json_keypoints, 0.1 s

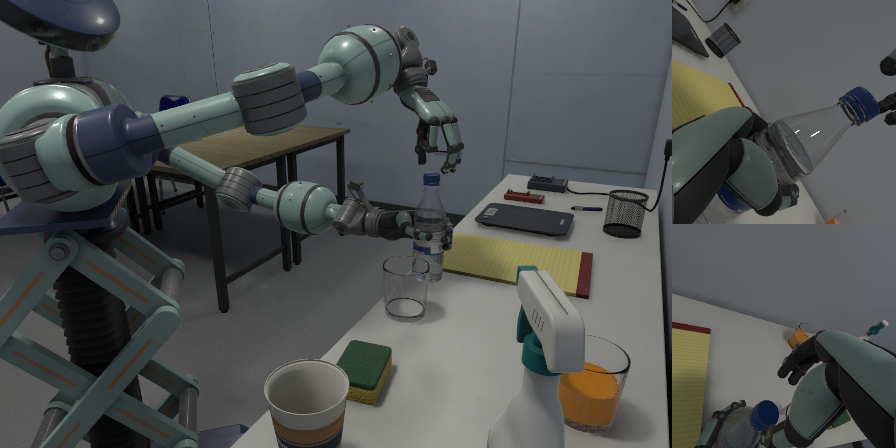R 690 -209 242, 0 1 -100, 26 -96 -1, 58, tips 15 11 125, 24 83 125, 7 84 125, -10 40 66. L 689 -229 105, 8 -100 0, -100 -8 2, 23, tips 15 -30 123, 21 -73 124, 4 -64 124, -12 -70 121. Camera 307 -1018 451, 22 91 -35, 97 -24 -2
{"right": {"points": [689.8, -209.7, 362.4, 680.0, -171.3, 242.7, 700.5, -246.5, 242.2], "thumb": [15.2, 10.5, 124.6], "index": [24.1, 83.4, 125.3], "middle": [6.6, 83.6, 125.5], "ring": [-10.1, 40.2, 65.9]}, "left": {"points": [678.8, -109.4, 104.9, 667.5, -230.8, 105.1, 710.4, -227.2, 104.2], "thumb": [15.3, -30.3, 122.5], "index": [21.3, -72.5, 124.4], "middle": [4.0, -64.1, 124.0], "ring": [-12.5, -70.4, 121.0]}}

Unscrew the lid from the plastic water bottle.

{"right": {"points": [689.6, -209.6, 362.3, 679.8, -171.0, 242.5, 700.4, -246.6, 242.1], "thumb": [15.4, 9.8, 124.5], "index": [24.0, 83.5, 125.3], "middle": [6.5, 83.7, 125.4], "ring": [-10.0, 40.2, 65.4]}, "left": {"points": [679.1, -109.9, 103.2, 675.2, -230.7, 103.2, 703.3, -228.3, 102.6], "thumb": [16.4, -47.4, 117.8], "index": [21.1, -64.2, 123.6], "middle": [4.2, -59.4, 122.2], "ring": [-12.3, -69.2, 120.7]}}
